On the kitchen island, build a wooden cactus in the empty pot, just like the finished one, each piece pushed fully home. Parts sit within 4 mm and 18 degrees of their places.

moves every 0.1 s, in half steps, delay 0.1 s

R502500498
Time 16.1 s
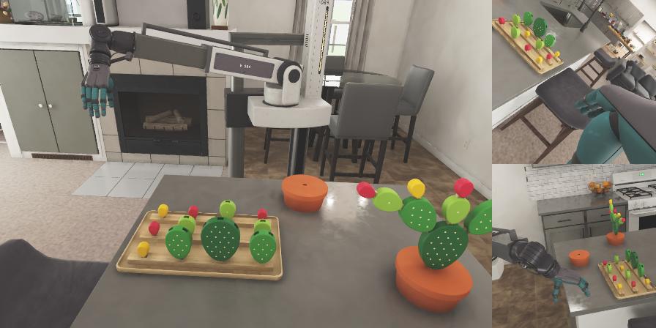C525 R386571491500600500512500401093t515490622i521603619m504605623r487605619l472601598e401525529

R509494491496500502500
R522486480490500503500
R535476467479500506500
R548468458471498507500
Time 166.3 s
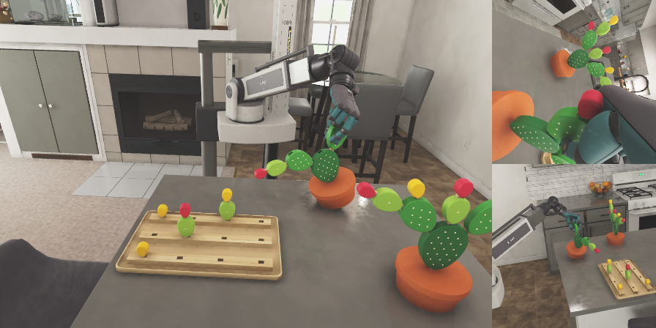C525 R557574446455588483537501407013t516533622i524561623m505560623r492528564l482531556e553536499

hold
hold
hold
hold
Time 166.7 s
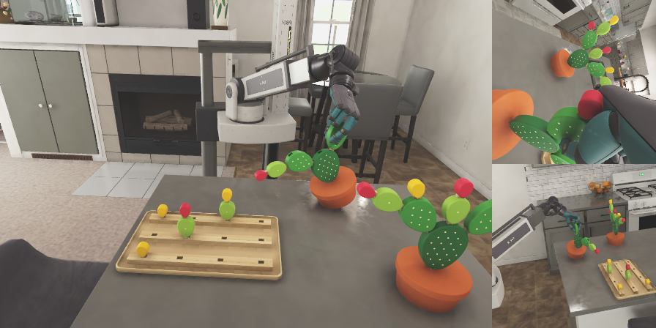C525 R557574446455588483537501407013t516533622i524561623m505560623r492528564l482531556e553536499

hold
hold
hold
hold
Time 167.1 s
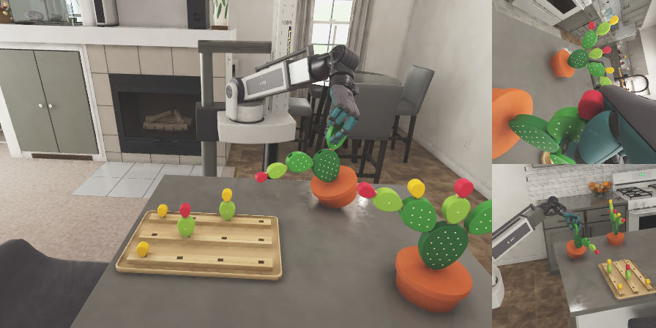C525 R557574446455588483537501407013t516533622i524561623m505560623r492528564l482531556e553536499

Rt502517493i500496499
hold
hold
hold
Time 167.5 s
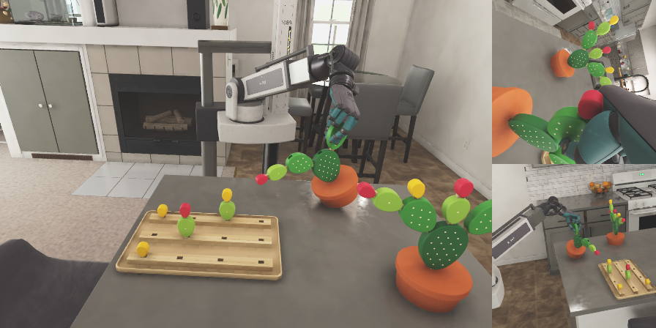C525 R557574446455588483537501407013t517533621i524561623m506561623r492528564l482531556e553536499

hold
hold
hold
hold
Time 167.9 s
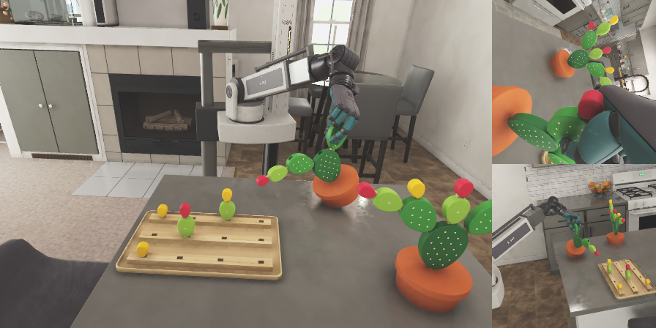C525 R557574446456588483537501407013t517533621i524561623m506561623r492528564l482531556e553536499

hold
hold
hold
hold
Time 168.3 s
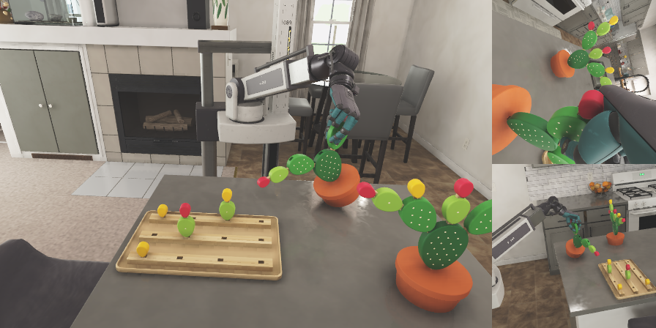C525 R557574447456588484537501407013t518533621i525561623m506561623r492528564l482531556e553536499

hold
hold
hold
hold
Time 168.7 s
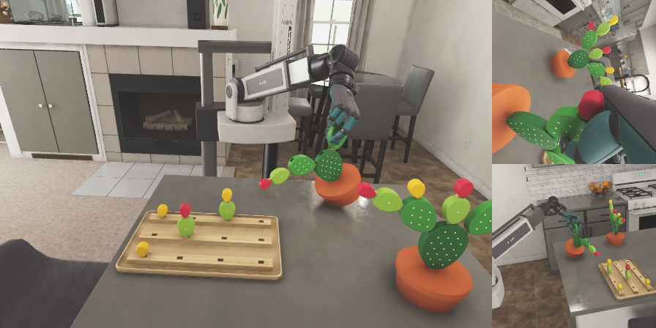C525 R557574447456588484537501407013t518533621i525562623m505561623r492528564l482531556e553536499

hold
hold
hold
hold
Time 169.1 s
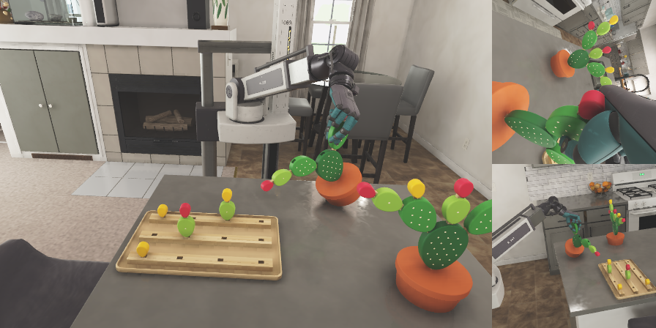C525 R557574446456588484537501407010t519535620i525563623m505557622r492528564l482531556e553536499

Rt499514495i498493499
hold
hold
Rt498514495i499492498m500497498
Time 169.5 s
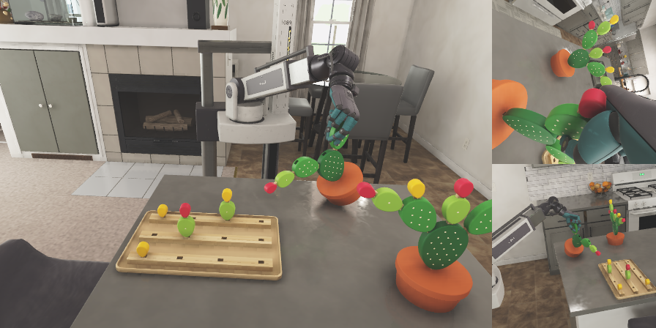C525 R557574446456588484537501407009t519535621i524563623m505556621r492528564l482531556e553536499

hold
hold
hold
Ri498490498m500499500
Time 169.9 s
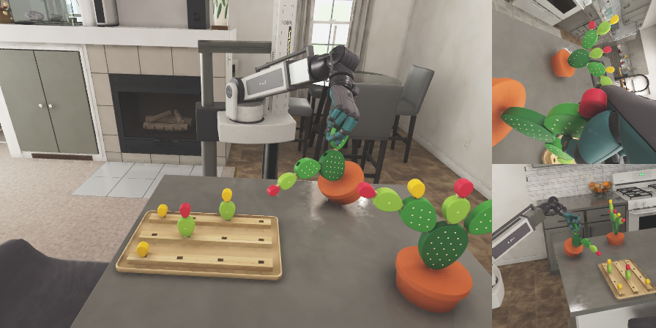C525 R557574446456588484537501407008t517537620i526564623m505555620r492528564l482531556e553536499

hold
Ri497488497m500498500
hold
hold
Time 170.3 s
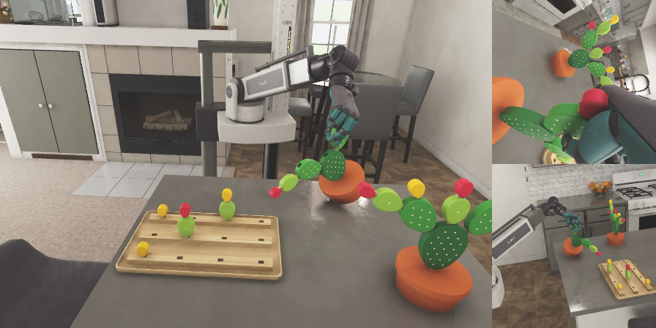C525 R557574446456588484537501407008t517537620i525564623m505555621r492528564l482531556e553536499

hold
hold
hold
Rt500514495i498488497
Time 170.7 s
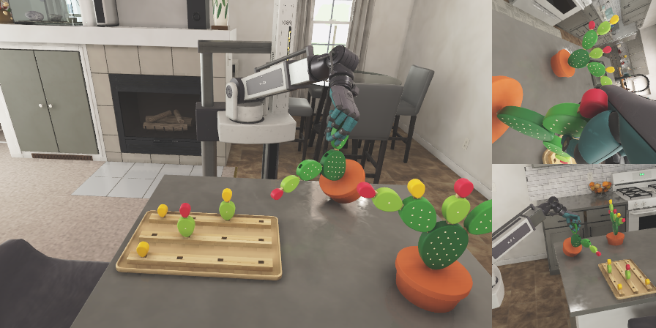C525 R557574446456588484537501407008t517537620i525564623m505554621r492528564l482531556e553536499

hold
hold
Rt498513495i497490498m501497499
hold
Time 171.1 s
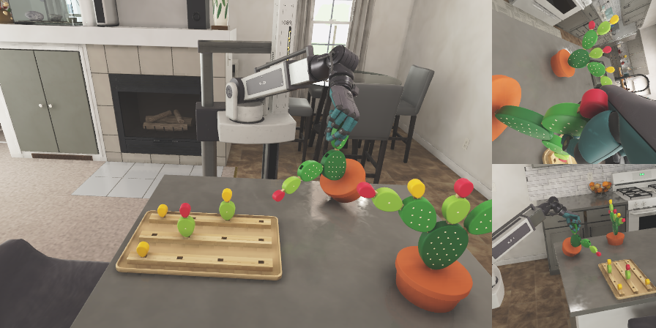C525 R557574446456588484537501407007t517537621i526565623m506553621r492528564l482531556e553536499

Rt499513495i497488497m500499499
Rm500498499
Rt502506498i499495498m500496499
Ri499498499m500496499
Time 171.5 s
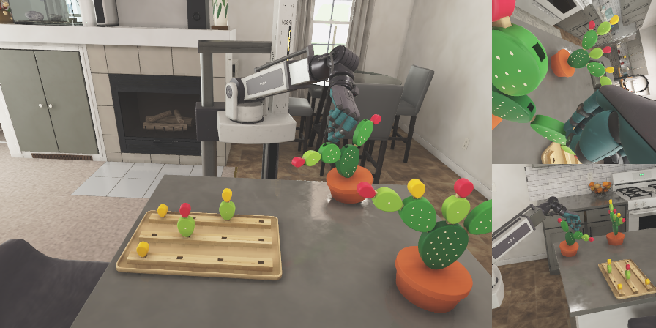C525 R557574446455588483537501407000t515545618i523554621m506553621r492528564l482531556e553536500

Ri499497500
Rt501507497m499496498
R500500498
hold
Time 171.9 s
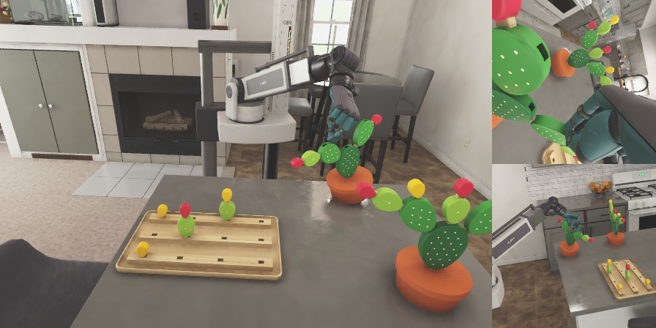C525 R557574446455588483537501407000t515545618i523554621m506552621r492528564l482531556e553536500

Rt500498501i500502500m500501500r500500497l501500498
R498500498t500497502m501501501r500501499l501500501
Rr500501502l501500504
Rr500501504l501500506
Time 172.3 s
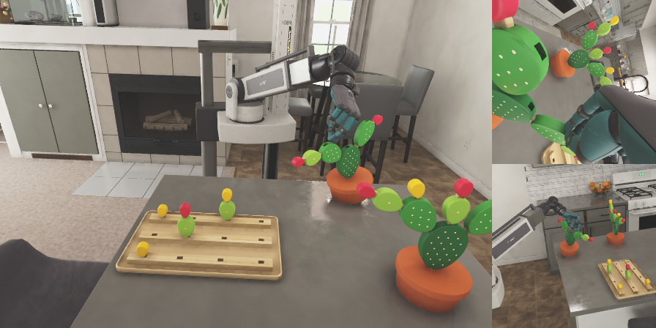C525 R557574447455588483537501407000t515542620i523554621m506553622r492529565l483530558e554536500

Rm500499500r499501504l501501506
Ri501501500
Rt500501500i501500500r500500501l500501503
R496500496t501507497i500497499m499496498
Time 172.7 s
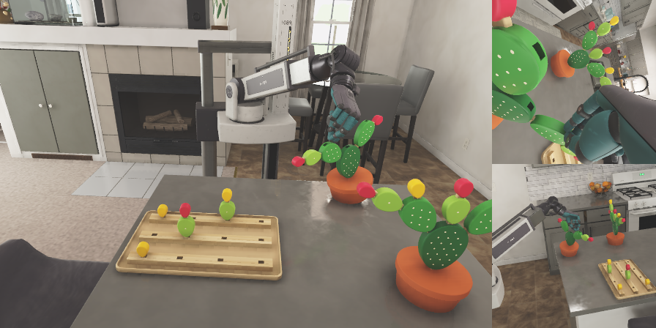C525 R557574447455588483537501407000t515542620i523554621m506553622r492530570l483531562e554536500

R496496498t501503499i500499500m500498500l501500501
R496490498t500499500i500502500m500500501
R496486498l501500501
R496484496t500501500i500501500m500499500
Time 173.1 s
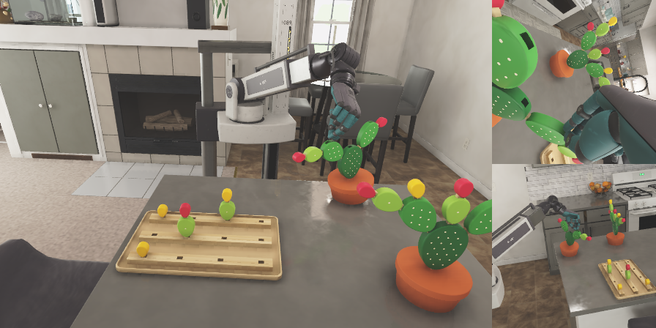C525 R557571447455588483537501407000t515542620i523554621m506552622r492530570l483531562e553534500

R496482496t500505499i500499500m500497499r499500500l500500502
R498478498
R498472498t500501500i500499500m500499500r500500499l501500501
R498468498t500501500
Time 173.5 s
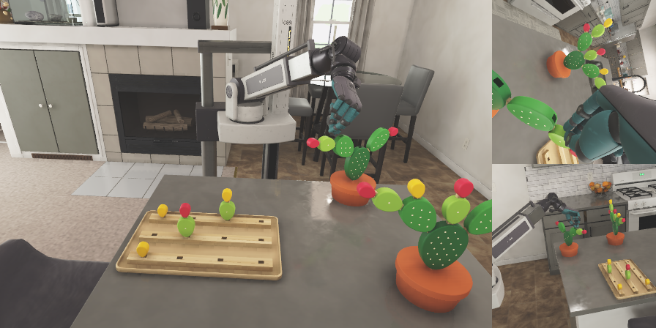C525 R557566446455588483537501407000t515543621i524554621m506552623r492530571l483531563e554530499

R498466498
R498476498m500498499
hold
Rl500500501
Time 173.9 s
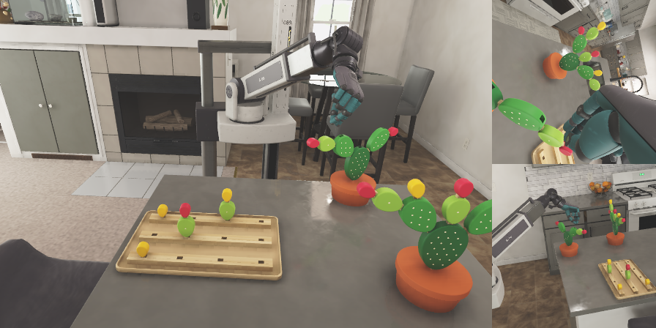C525 R557562446455588483537501407000t516543621i524554621m507552622r492530570l483531563e554525499

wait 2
R505502509500498502500
R520504524497496506500
R536508544495496510500
R549512561493494513500
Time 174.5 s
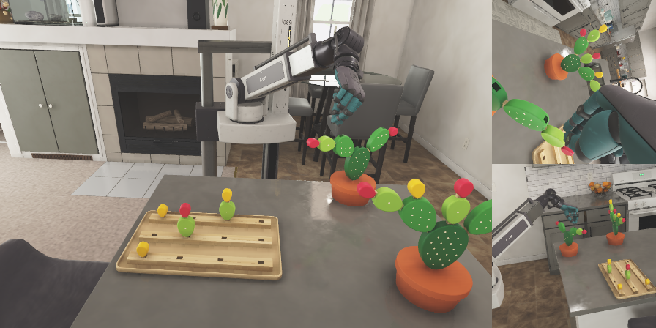C525 R562562452452585480539501408000t516543621i524554621m507552622r492530570l482531563e558527505

R556514571492492517500
R561516576492490519500t500502499
R563516578492490519500
R563518578492490519500
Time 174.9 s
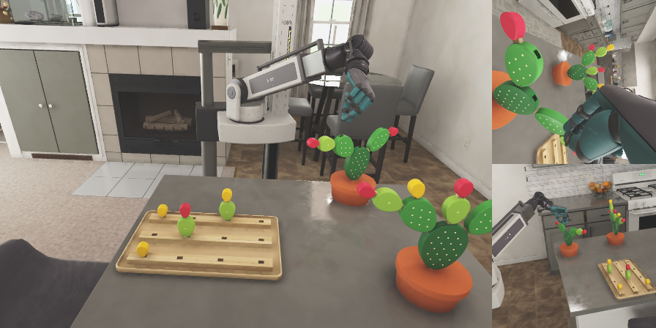C525 R573565466443577472544500410000t516543621i524554621m507552622r492530570l482531563e571534522

R563530574492490519500i500499500
R562546568494490520500
R553564553494492518500
R541582536495494516500
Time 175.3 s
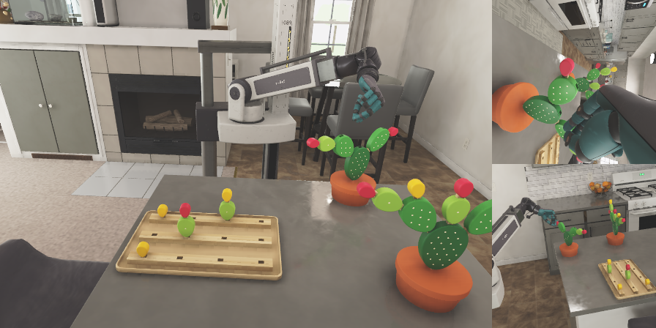C525 R587572482435566463551502414000t516543621i524554621m507552622r492530570l482531563e584545538

R530594521495494512500
R523600510497494510500
R520600502497494510500
R520600496497494508500
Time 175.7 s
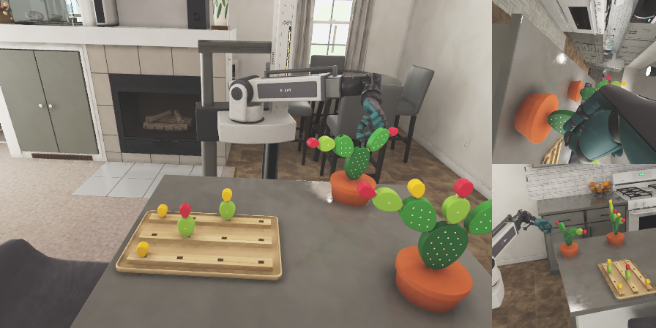C525 R594596487430556456555504416000t516543621i524554621m507552622r492530570l482531563e589565542

R520588482497496506500
R522568462500496504500
R521546444500498502500
R518530437
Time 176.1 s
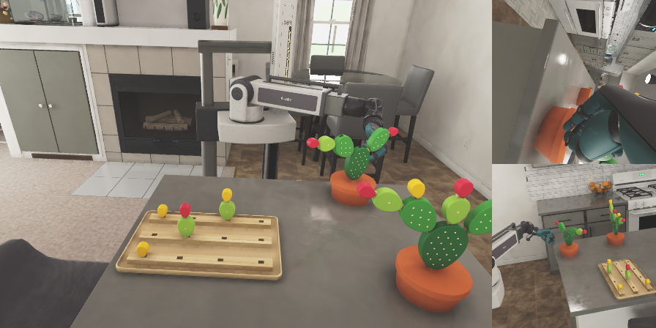C525 R598610481429553454557505418000t516543621i524554621m507552622r492530570l482531563e595579536

R513520441
R511512449
R507508467
R503504486
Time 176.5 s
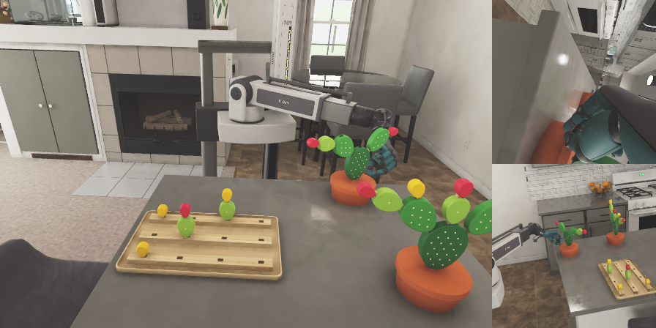C525 R602615469428553454556505417000t516543621i524554621m507552622r492530570l482531563e599582527

R498500496
hold
hold
R496500498
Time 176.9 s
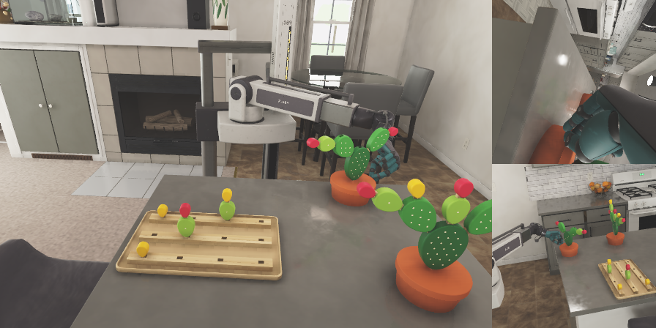C525 R602615469429553454557504418000t516543621i524554621m507552622r492530570l482531563e598582527

R492500495
R489500493
R485500491
R481500490
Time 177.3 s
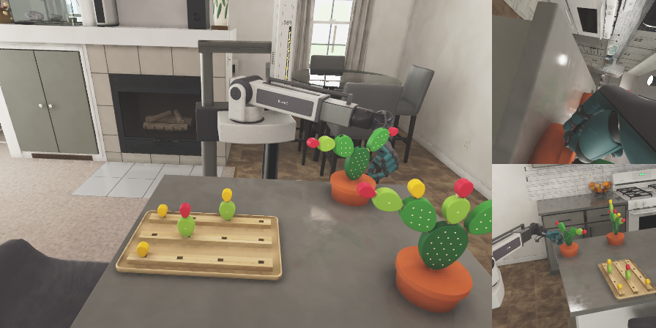C525 R600615468429553454557504418000t516543621i524554621m507551622r492530570l482531563e597582526

R473500485
R466500481
R462500480500502500500
R460500480
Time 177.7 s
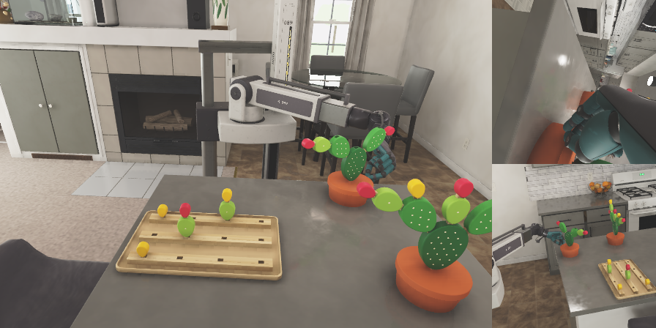C525 R595615465429553453557504418000t516543621i524554621m507551622r492530570l482531563e593581525

R460502480500504500500
R460502478
R462500478
R462500480500504502500
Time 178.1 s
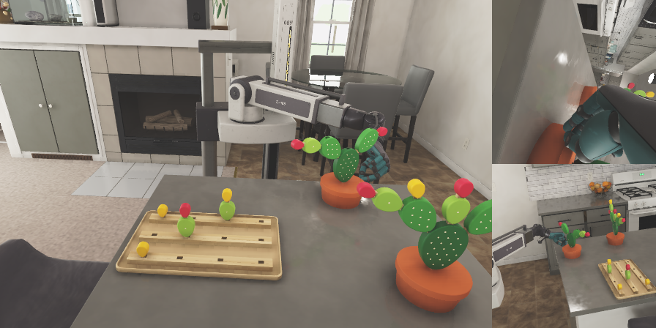C525 R590615462429553454556504417000t516543621i524554621m507552622r492530570l482531563e588581522

R460502480
R460502480m499498500
R462500480500504500500
R465500483
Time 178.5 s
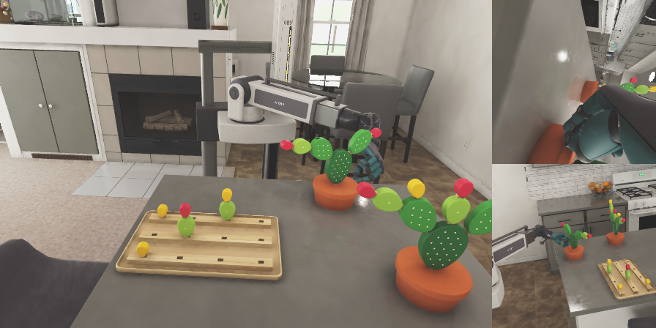C525 R584615460428553455555504417000t516543621i524554621m507552622r492530570l482531563e583582520

R471502485
R477502490
R479500492
R483500492
